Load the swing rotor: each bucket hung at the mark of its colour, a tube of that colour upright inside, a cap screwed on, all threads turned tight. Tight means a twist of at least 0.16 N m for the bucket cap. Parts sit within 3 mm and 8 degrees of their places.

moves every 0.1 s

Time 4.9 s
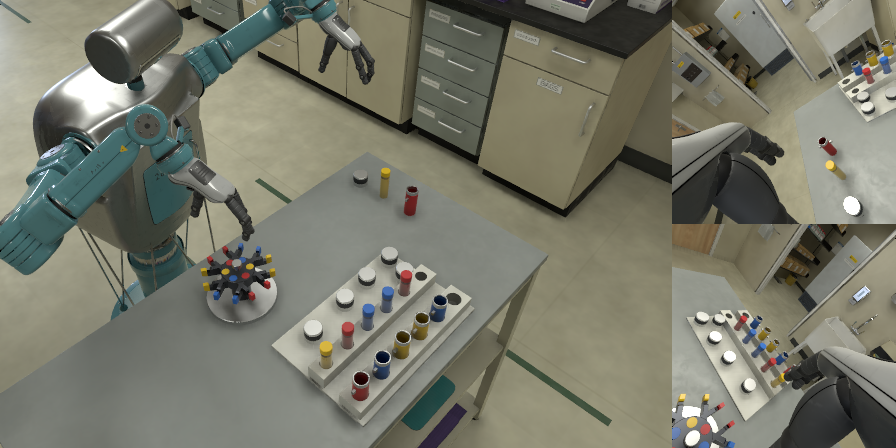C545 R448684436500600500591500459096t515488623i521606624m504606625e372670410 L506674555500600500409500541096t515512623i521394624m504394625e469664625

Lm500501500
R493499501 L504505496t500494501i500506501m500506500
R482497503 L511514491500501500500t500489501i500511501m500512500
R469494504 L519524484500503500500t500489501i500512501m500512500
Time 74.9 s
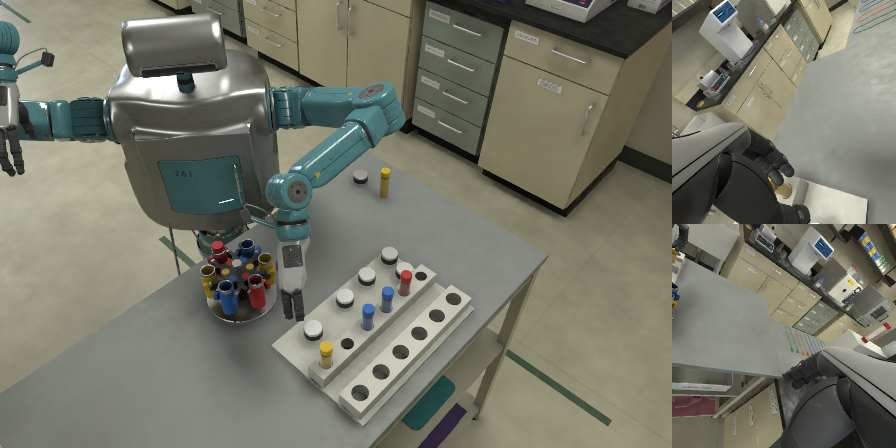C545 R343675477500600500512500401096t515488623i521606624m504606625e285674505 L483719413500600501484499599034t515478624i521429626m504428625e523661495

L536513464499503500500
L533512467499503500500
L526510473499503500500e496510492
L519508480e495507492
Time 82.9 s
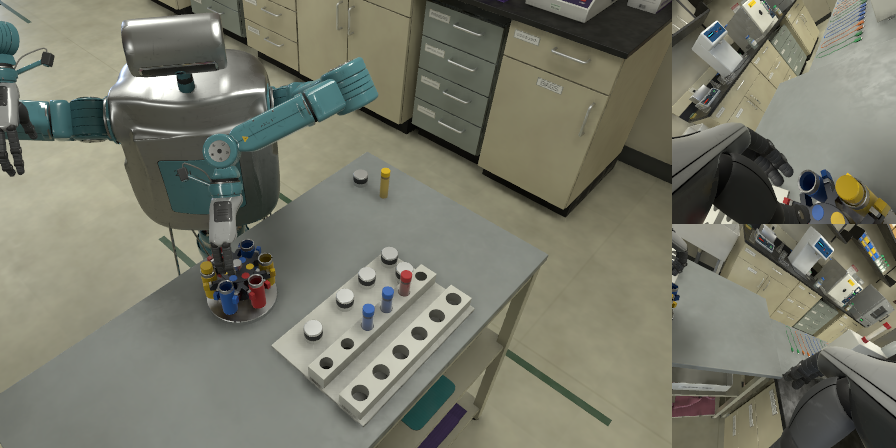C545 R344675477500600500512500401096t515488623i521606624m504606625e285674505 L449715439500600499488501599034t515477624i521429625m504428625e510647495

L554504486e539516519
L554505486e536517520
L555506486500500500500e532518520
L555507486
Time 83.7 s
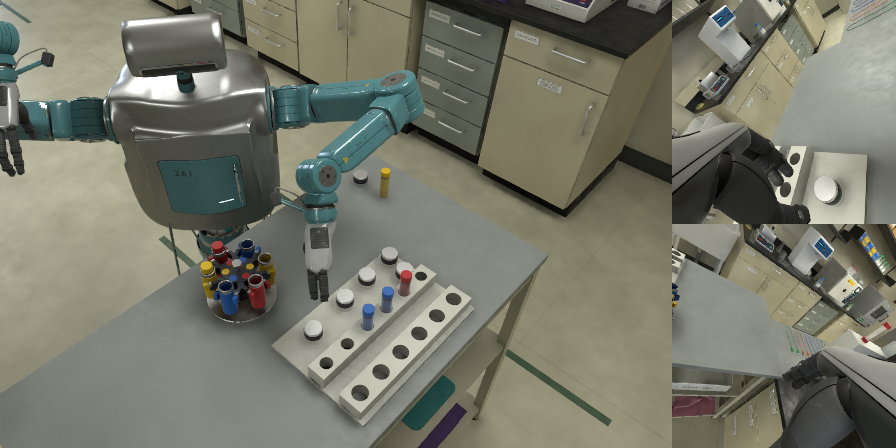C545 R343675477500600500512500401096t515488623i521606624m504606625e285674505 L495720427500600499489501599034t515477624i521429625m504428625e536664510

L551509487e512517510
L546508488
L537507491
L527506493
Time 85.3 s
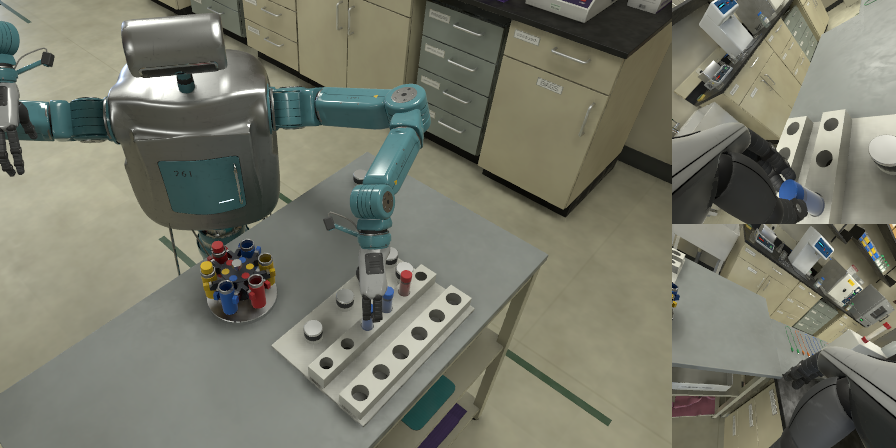C545 R343675477500600500512500401096t515488623i521606624m504606625e285674505 L518730421500600500489500599020t515471625i521436626m504437626e541674514

Lt501490497i500508498m501503499
Lt501483495i500512496m501505498
Lt501484495i499511496
L500499500t501484495i499512496m500506498
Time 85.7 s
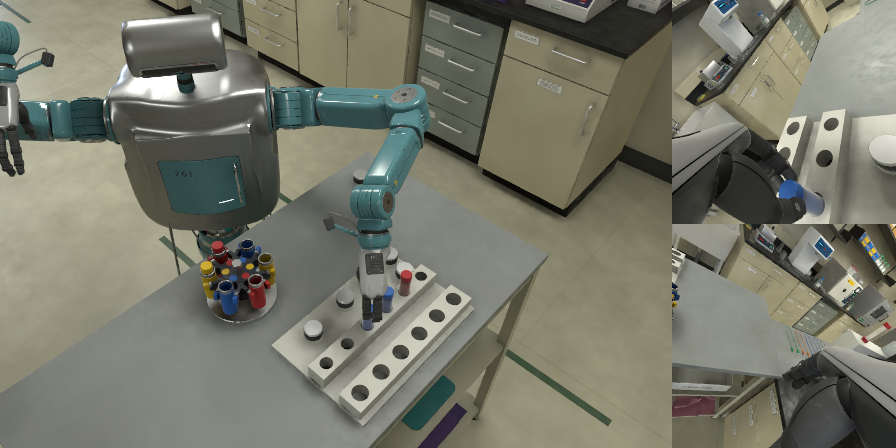C545 R343675477500600500512500401096t515488623i521606624m504606625e285674505 L519730421500600500489500599017t515470624i521438625m504437625e541674514

L500496500
L500485500
L500473500
L500460500e496484502
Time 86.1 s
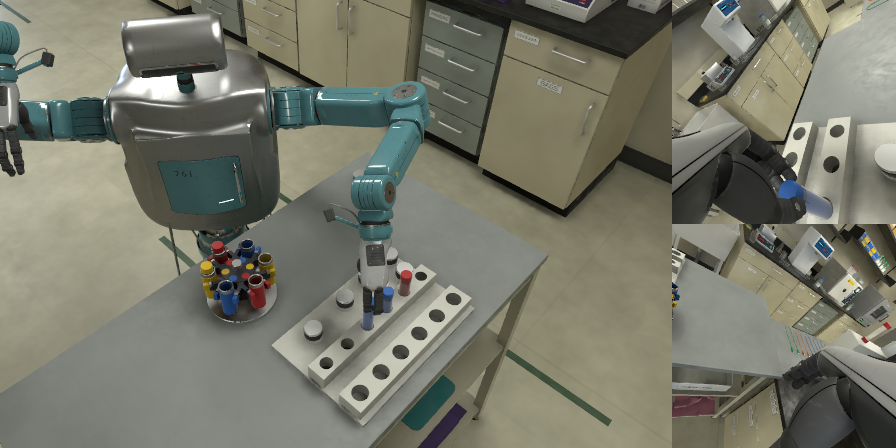C545 R343675477500600500512500401096t515488623i521606624m504606625e285674505 L519722421500600500489500599017t515470624i521438625m504438625e541672514

L496453500
L478459503
L459472507
L448482508e486480491
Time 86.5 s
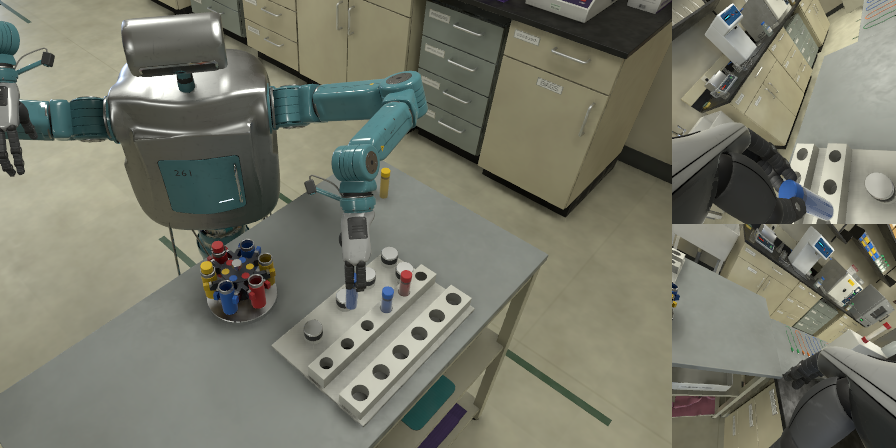C545 R343675476500600500512500401096t515488623i521606624m504606625e285674505 L507707423500600500489500599017t515470624i521438625m504438625e538665513

L445487509t502483495i499512496
L445489509
L445490509
L444491509e475478484
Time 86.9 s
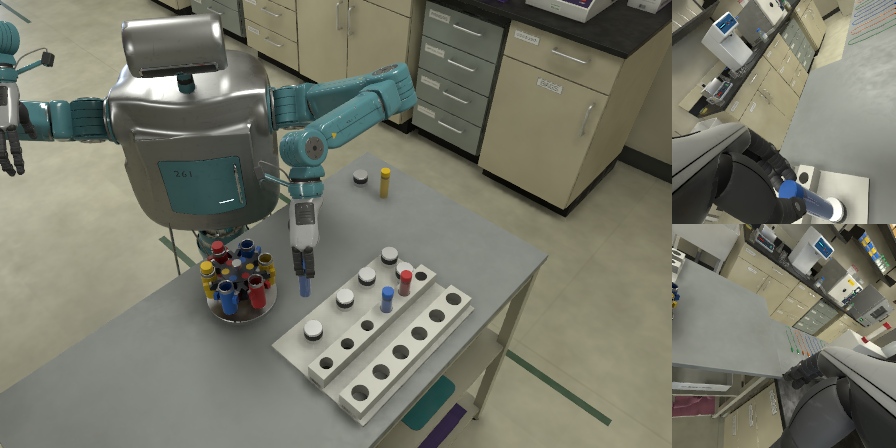C545 R344675477500600500512500401096t515488623i521606624m504606625e286674505 L483702427500600500488500599017t515470624i521438625m504438625e530657507

L444492509
L444494509t502484495i499511496m500505498
L445496509
L447498508e465484483
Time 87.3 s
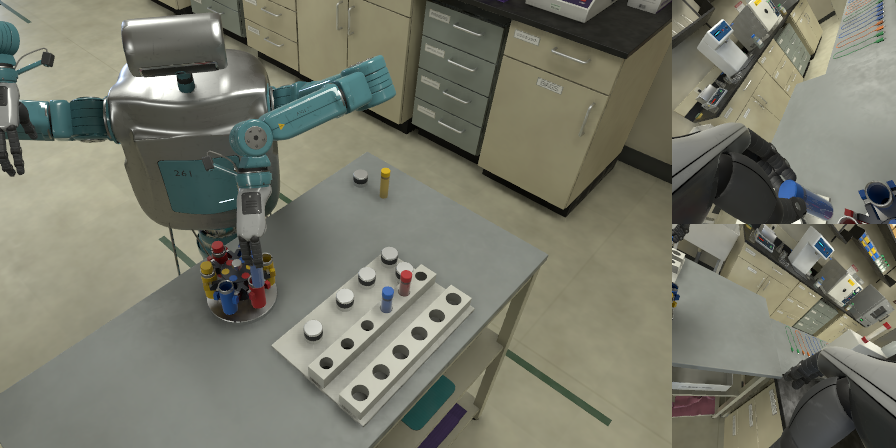C545 R344675476500600500512500401096t515488623i521606624m504606625e285674505 L460700430500600500489500599017t515470624i521438625m504438625e518648500

L451499507e466485486
L462503506
L474506504
L487505502
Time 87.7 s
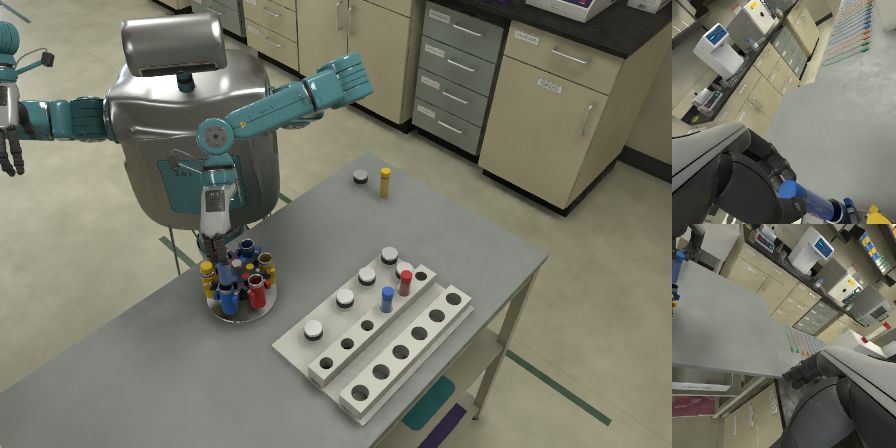C545 R343675477500600500512500401096t515488623i521606624m504606625e285674505 L445702433500600500489500599017t516470624i521438625m504438625e506644494

hold
hold
hold
L500502500
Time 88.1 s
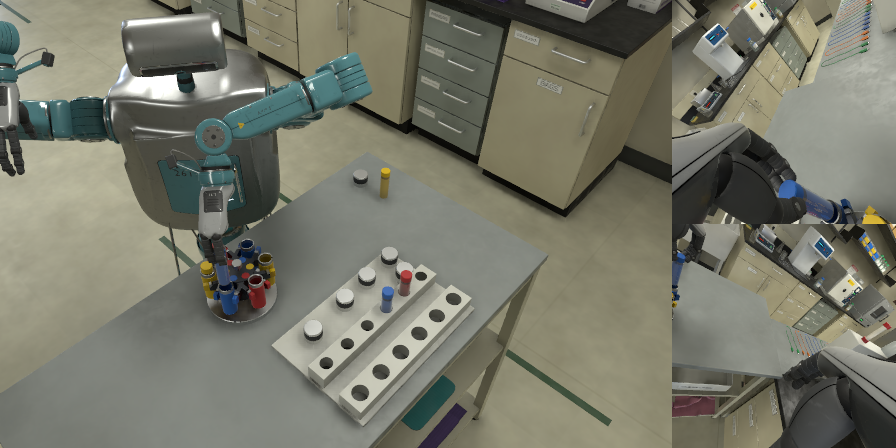C545 R343675477500600500512500401096t515488623i521606624m504606625e285674505 L444702433500600500489500599017t516470624i521438625m504438625e505644494

L500504499
L500508499
L500512500
L500521501
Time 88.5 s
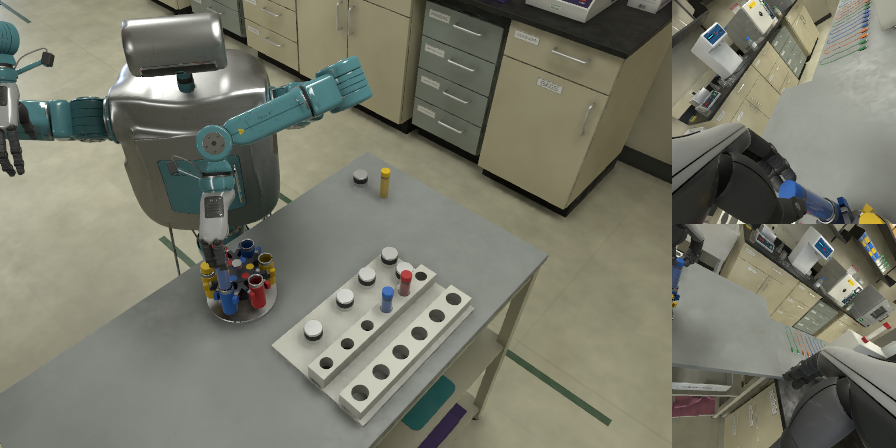C545 R343675477500600500512500401096t515488623i521606624m504606625e285674505 L444706432500600500489500599017t516470624i521438625m504438625e505645493

L500530500e499508493
L500534500e498510491
L500533500e498510491
L500526500
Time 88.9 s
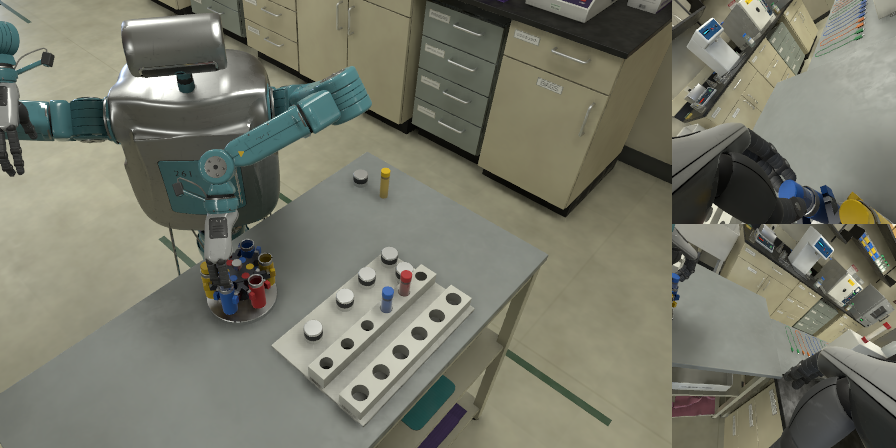C545 R343675477500600500512500401096t515488623i521606624m504606625e285674505 L444720432500600500489500599017t516470624i521438625m504438625e505649489

L500517500
L500508500
L500503500
hold
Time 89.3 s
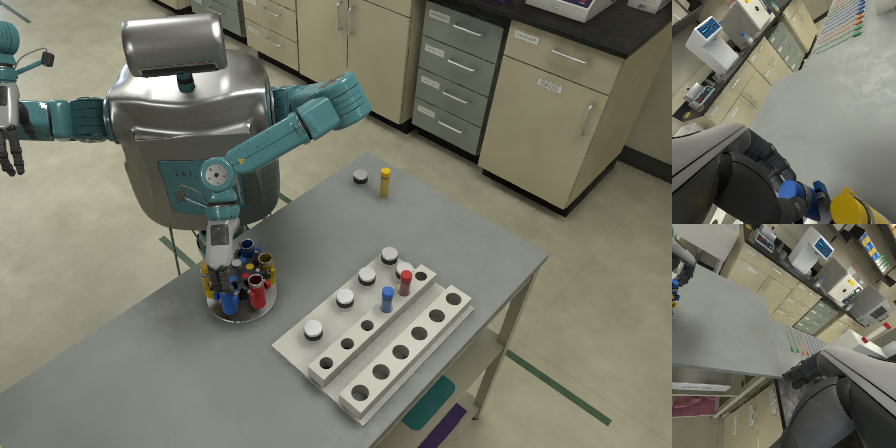C545 R343675477500600500512500401096t515488623i521606624m504606625e285674505 L444723432500600500489500599017t516470624i521438625m504438625e505651488

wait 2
Lt501492498i500506498m500502499
Lt499500500i500501500m500501500
L500499500t500501500i500499500m500499500
Lt500501500i500498500m500498500
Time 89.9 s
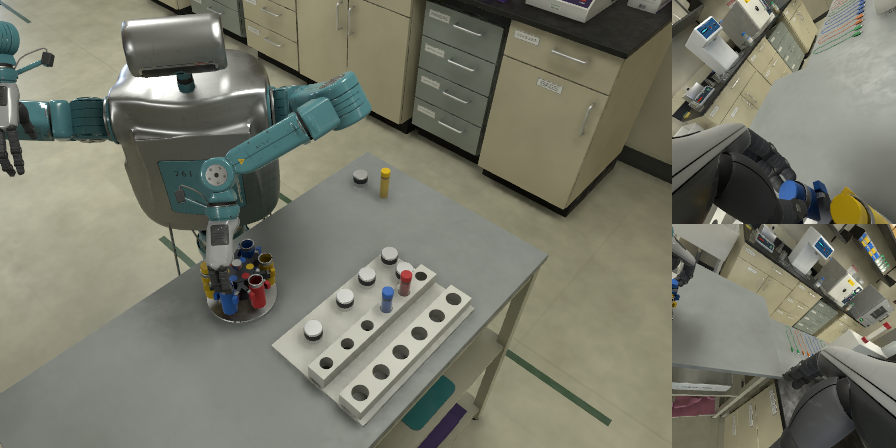C545 R343675477500600500512500401096t515488623i521606624m504606625e285674505 L444723432500600500489500599020t515472624i521436625m503437625e505651488

Lt500501500i500498500m500497500
Lt500502500i500497500m500497500
Lt500506500i500494500m500493500
Li500494500
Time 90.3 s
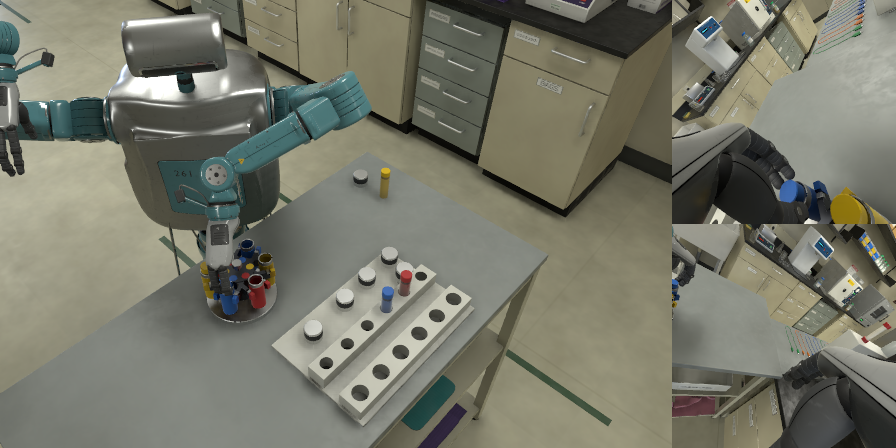C545 R343675477500600500512500401096t515488623i521606624m504606625e285674505 L444723432500600500489500599030t515476624i521431625m503431625e505651488

Lm501496500
hold
hold
hold
L500489500
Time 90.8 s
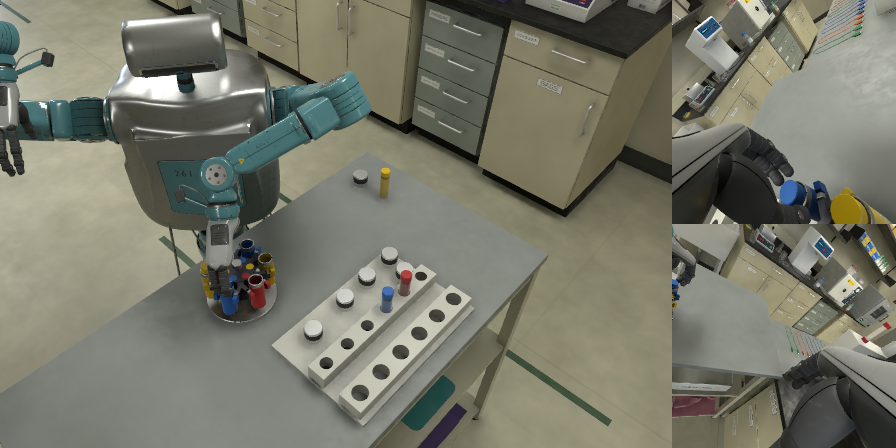C545 R343675477500600500512500401096t515488623i521606624m504606625e285674505 L444723432500600500489499599034t515478624i521429625m504429625e505651488

L500469500
L500453500
L500448501e498481515
L500460500
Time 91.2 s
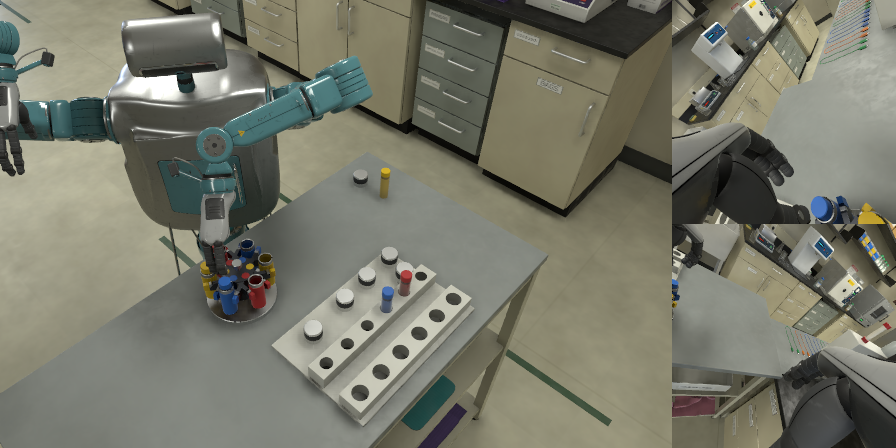C545 R343675477500600500512500401096t515488623i521606624m504606625e285674505 L445704432500600500489500599034t515478624i521429625m504429625e505646493

L499481500
hold
hold
hold
B500498503
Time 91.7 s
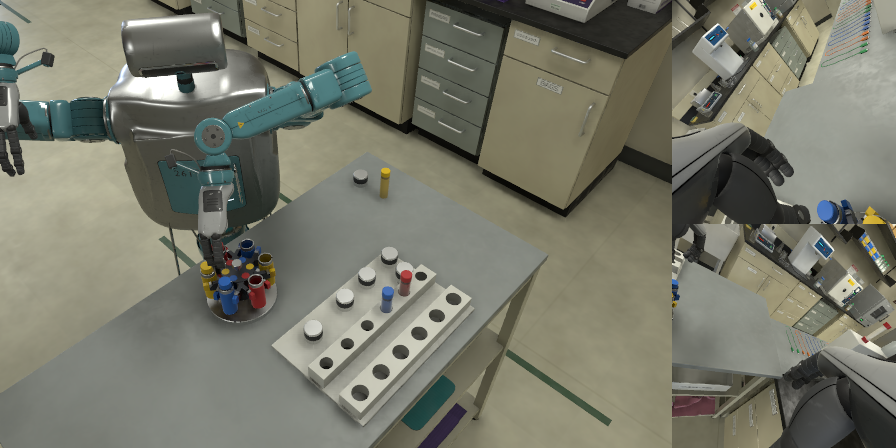C545 R343675477500600500512500401096t515488623i521606624m504606625e285674505 L444701432500600500489500599034t515478624i521429625m504429625e505644494

B501495510
L500500500 B503489520
B506483531
B508478542
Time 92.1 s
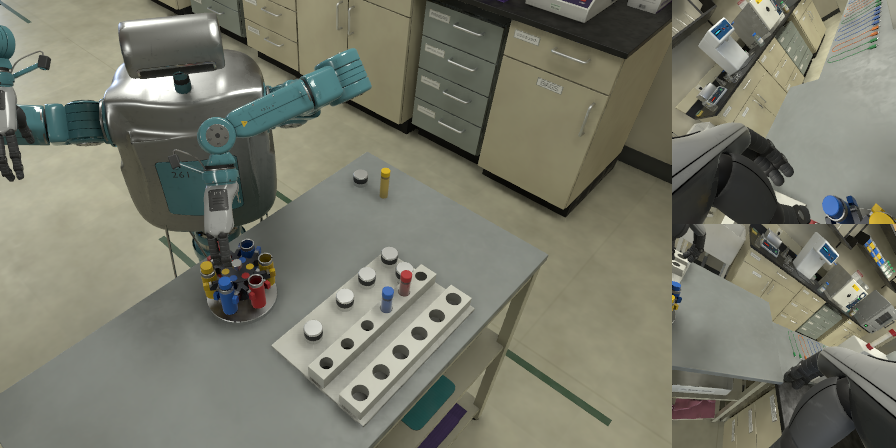C545 R344675471500600500518500402096t515488623i521606624m504606625e285674496 L448701433500600500483500599034t515478624i521429625m504429625e505644498

B509473551
B510469559
B512465565
B513463571
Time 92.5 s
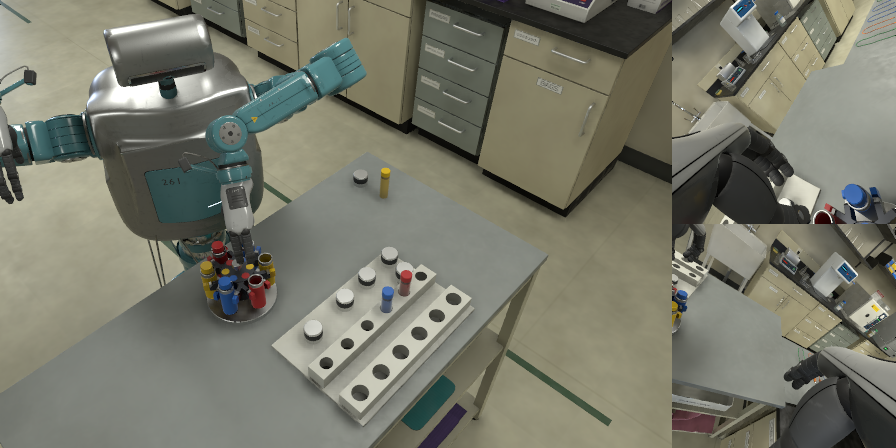C545 R349675454500600500535500406096t515488623i521606624m504606625e286674468 L457701435500600500466500594034t515478624i521429625m504429625e502644509

B514461575
B515459577
B515459578
B515460577
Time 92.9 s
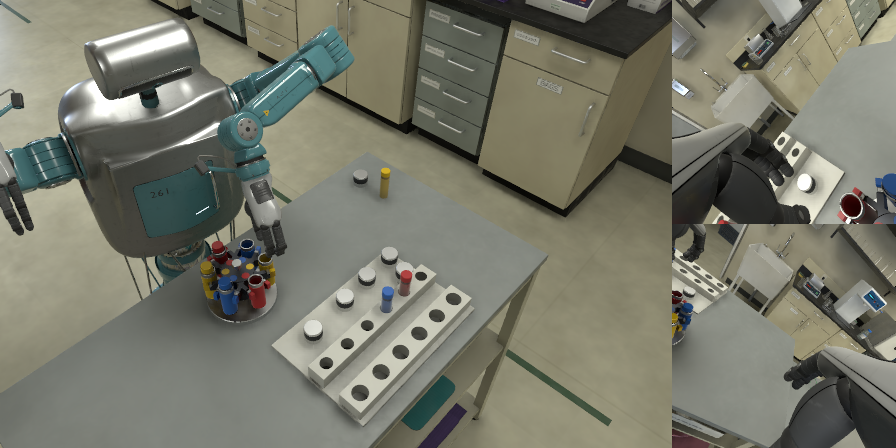C545 R359675433500600500556500417096t515488623i521606624m504606625e294674432 L469701439500600500445500583034t515478624i521429625m504429625e495644522

B514461575
B513462571
B512465566
B511469560
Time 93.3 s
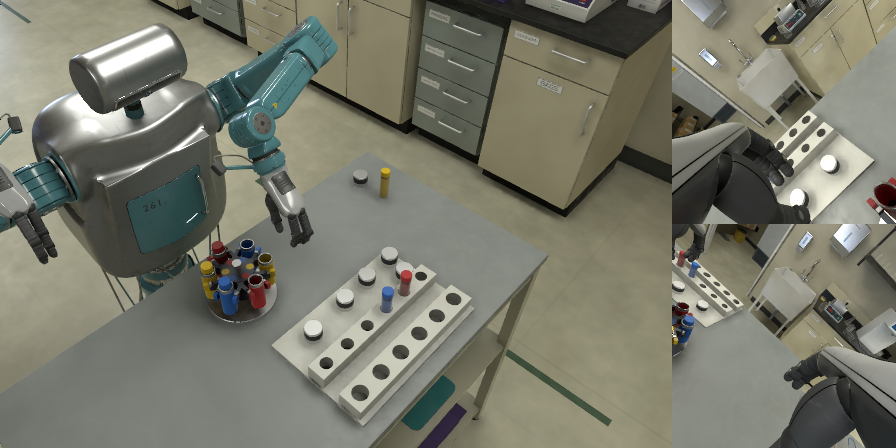C545 R373675415500600500573500431096t515488623i521606624m504606625e310674401 L479701446500600500428500569034t515478624i521429625m504429625e486644532

B510473552
B508477543
B505483533
B503488523
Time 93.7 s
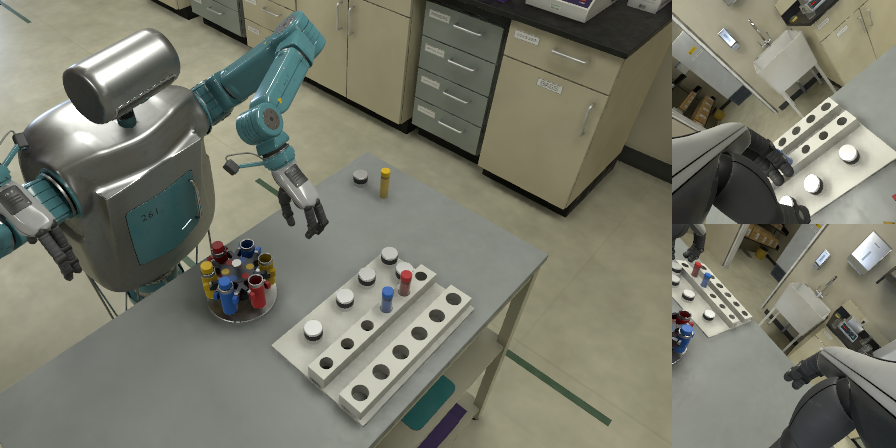C545 R384675406500600500581500442096t515488623i521606624m504606625e323674383 L484701451500600500419500559034t515478624i521429625m504429625e480644538

B502494512
hold
hold
hold
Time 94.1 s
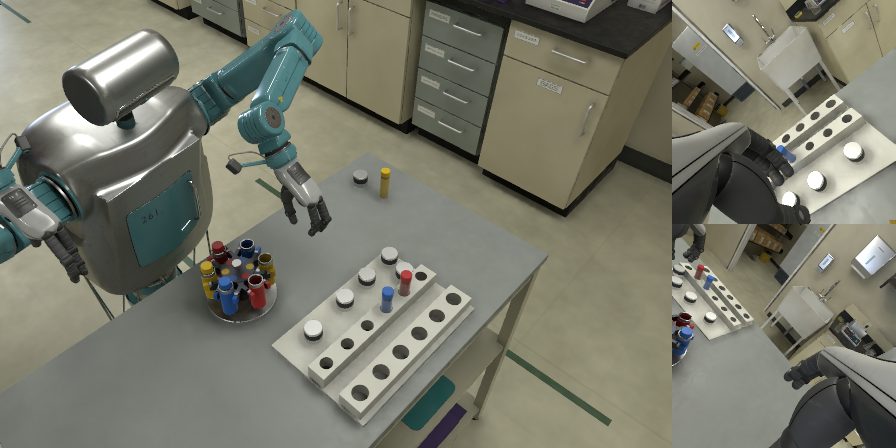C545 R386675405500600500582500443096t515488623i521606624m504606625e326674381 L485701452500600500418500557034t515478624i521429625m504429625e479644538

hold
hold
hold
hold
L510505496
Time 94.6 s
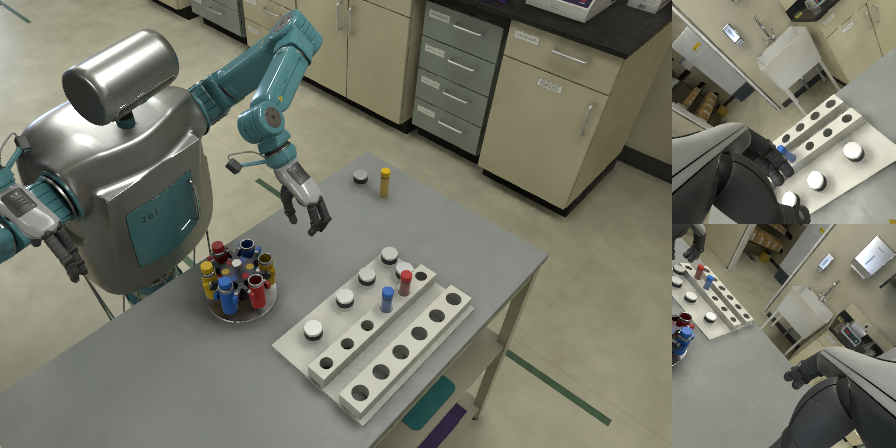C545 R385675406500600500582500443096t515488623i521606624m504606625e326674381 L485701452500600500418500557034t515478624i521429625m504429625e479644538

L521511491
L531517486
L537520482
L541521481e508518483
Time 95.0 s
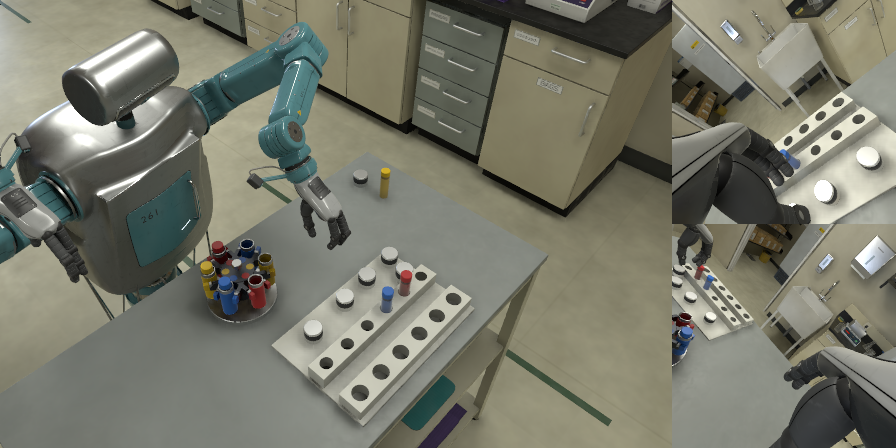C545 R385675405500600500582500443096t515488623i521606624m504606625e326674381 L497707447499600500418499557034t515478624i521429625m504429625e483650534

L542522481500499499500
L542522480499499499500
L543523480
L541522482
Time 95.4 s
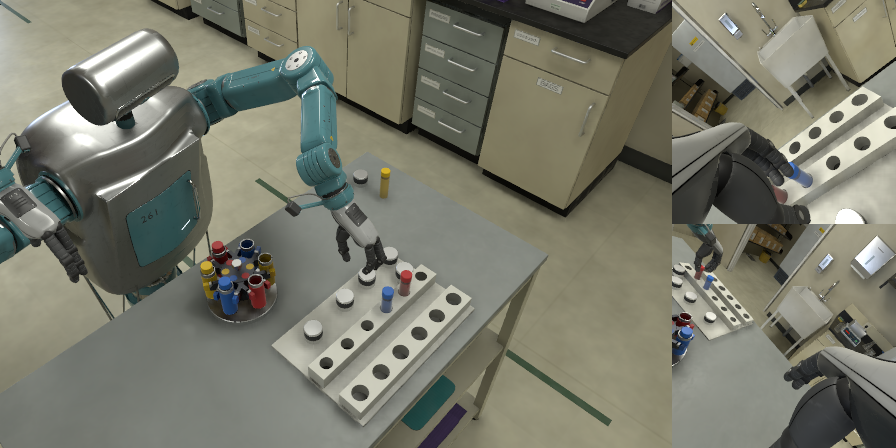C545 R385675405500600500582500443096t515488623i521606624m504606625e325674381 L515717438499600500417499556034t515478624i521429625m504429625e486660525

L537520483500499499500
L530515486
L522511490e497514485
L512505495e498506491
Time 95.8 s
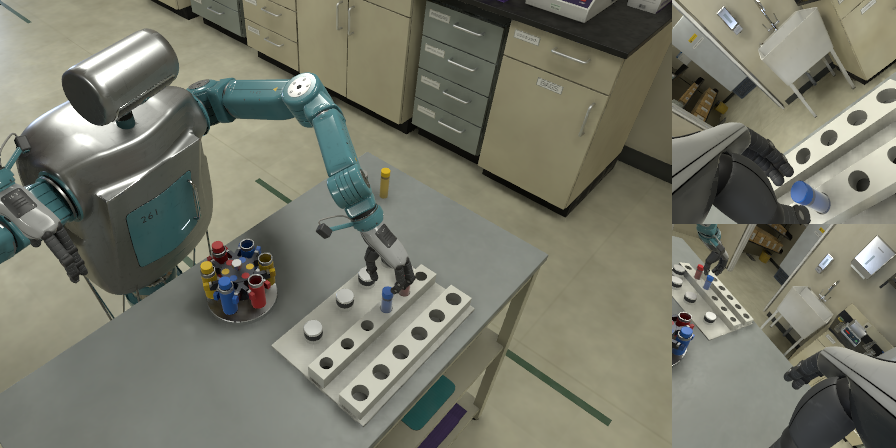C545 R386675405500600500582500443096t515488623i521606624m504606625e325674381 L528724433499600501417499556034t515478624i521429625m504429625e486670516

hold
L500500499
hold
hold
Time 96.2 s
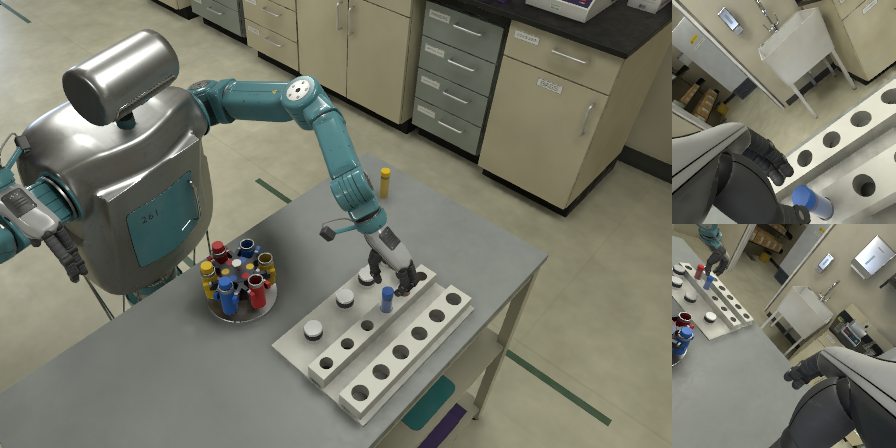C545 R385675405500600500582500443096t515488623i521606624m504606625e326674381 L529724432500600500417500556034t515478624i521429625m504429625e486670515

hold
L500507500
L499513500t500496500i500503500m500503500
L500514500t500494500i500508500m500508500
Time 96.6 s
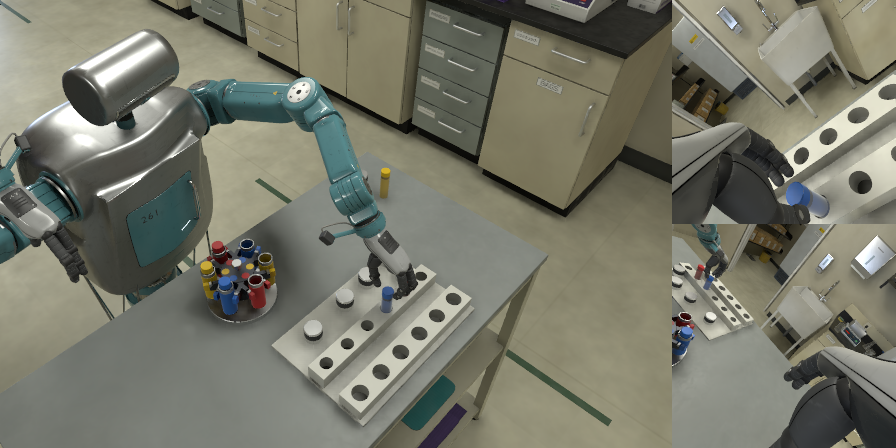C545 R386675405500600500582500443096t515488623i521606624m504606625e326674381 L529728432500600500417500556031t515476624i521430625m504430625e486671515

L500511500499500500500t500494500i500505500m500505500
L500506500t500495500i500505500m500505500
Lt500496500i500504500m500504500
Lt500500499i500501500m499500500
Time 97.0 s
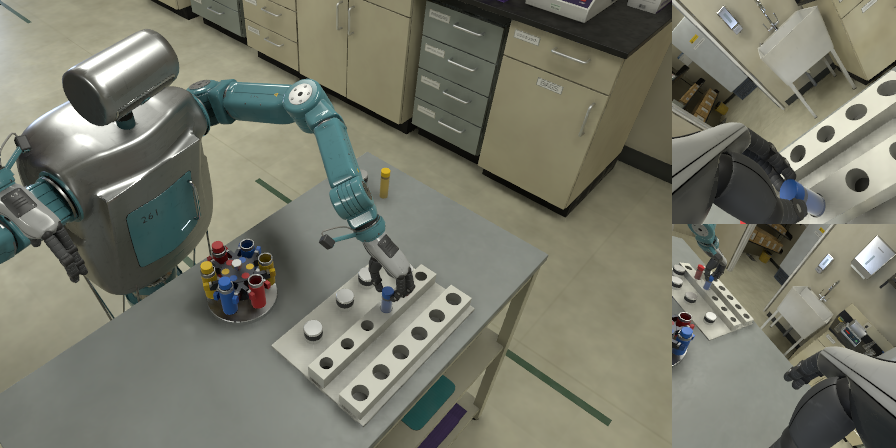C545 R385675405500600500582500443096t515488623i521606624m504606625e326674381 L529730432500600500417500556020t515471625i521436626m504437625e486672516

Lt501490497i500506498m500502499
Lt502480493i499512495m500505497
Lt502475491i499516494m501508497
L500499500t502475491i499517494
